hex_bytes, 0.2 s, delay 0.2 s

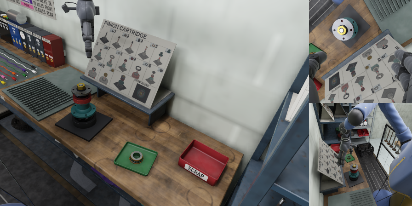R -238 372 886, 0 100 0, -24 0 97, 137, tips 0 -81 177, 15 79 179, -15 79 179. Base. Camera 744, 6 59 81, 99 -11 0

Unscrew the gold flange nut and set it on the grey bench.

8936AE9D580A7FC8D747980083680080079B7FF80079B7FF801801802
